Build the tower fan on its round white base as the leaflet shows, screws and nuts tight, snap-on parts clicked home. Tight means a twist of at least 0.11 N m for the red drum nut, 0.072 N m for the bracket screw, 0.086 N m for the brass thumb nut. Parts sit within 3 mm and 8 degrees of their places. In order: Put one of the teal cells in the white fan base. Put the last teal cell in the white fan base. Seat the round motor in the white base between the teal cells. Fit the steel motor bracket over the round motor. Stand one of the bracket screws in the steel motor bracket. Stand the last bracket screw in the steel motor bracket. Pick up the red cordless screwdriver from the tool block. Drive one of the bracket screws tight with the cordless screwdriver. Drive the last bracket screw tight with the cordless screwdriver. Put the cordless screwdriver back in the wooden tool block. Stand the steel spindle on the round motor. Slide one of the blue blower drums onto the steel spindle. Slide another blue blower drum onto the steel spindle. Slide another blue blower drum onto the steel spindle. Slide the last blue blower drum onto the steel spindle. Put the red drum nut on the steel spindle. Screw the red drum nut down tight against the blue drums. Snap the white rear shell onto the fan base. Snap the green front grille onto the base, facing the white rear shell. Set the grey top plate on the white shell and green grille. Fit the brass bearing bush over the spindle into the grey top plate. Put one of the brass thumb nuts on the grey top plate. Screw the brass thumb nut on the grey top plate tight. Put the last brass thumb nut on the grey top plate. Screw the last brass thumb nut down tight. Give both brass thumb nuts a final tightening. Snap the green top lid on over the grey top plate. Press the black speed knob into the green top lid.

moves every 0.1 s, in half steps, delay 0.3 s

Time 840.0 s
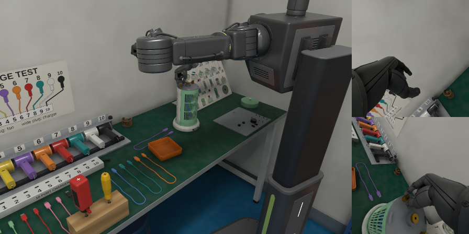C529 R515633575501600499405501532000t506530605i520547606m506538563r491534557l482534550e607560580 L470591536476591535550542425023t513485604i513436605m506463562r492467555l482467550e492553427

Rt506505498
Rt503499500i498500500
Rt502496500i499503500
Rt502495500i499504500
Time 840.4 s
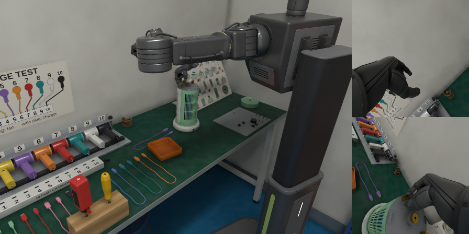C529 R515633576501600499405501532003t510528605i515549606m506538563r491534557l482534550e607560580 L470591536476591535550542425023t513485604i513436605m506463562r492467555l482467550e492553427

Rt500496500i501503500
Rt494499500i505501500
Rt490502500i510498500
Rt489505500i510495500
